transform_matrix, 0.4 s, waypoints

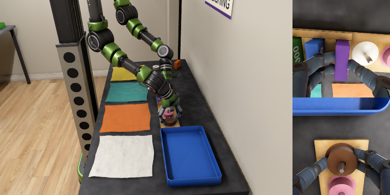R 398 -403 28, 0 -1 -100, -100 -9 0, 41, tips 0 -29 145, 12 28 147, -12 30 147. L 398 -212 64, -2 2 -100, -3 -100 -2, 17, tips 0 18 145, 12 -17 146, -12 -16 147. Base. Camera 274 -1376 737, 1 86 -50, 100 -4 -5
right matrix: 0.086 -0.996 -0.003 0.398 -0.996 -0.086 -0.006 -0.403 0.006 0.003 -1.000 0.028; gripper: 0.041; thumb: 0.000 -0.029 0.145; index: 0.012 0.028 0.147; middle: -0.012 0.030 0.147
left matrix: 0.999 -0.031 -0.022 0.398 -0.031 -0.999 0.019 -0.212 -0.023 -0.018 -1.000 0.064; gripper: 0.017; thumb: 0.000 0.018 0.145; index: 0.012 -0.017 0.146; middle: -0.012 -0.016 0.147
base: 0.000 0.000 0.000

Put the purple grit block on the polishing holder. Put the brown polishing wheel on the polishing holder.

right matrix: 0.147 -0.989 -0.004 0.398 -0.989 -0.147 -0.005 -0.403 0.005 0.005 -1.000 0.051; gripper: 0.045; thumb: 0.000 -0.032 0.145; index: 0.012 0.031 0.147; middle: -0.012 0.032 0.147
left matrix: 0.999 -0.031 -0.014 0.398 -0.031 -0.999 0.012 -0.212 -0.015 -0.011 -1.000 0.080; gripper: 0.020; thumb: 0.000 0.020 0.145; index: 0.012 -0.019 0.146; middle: -0.012 -0.018 0.147
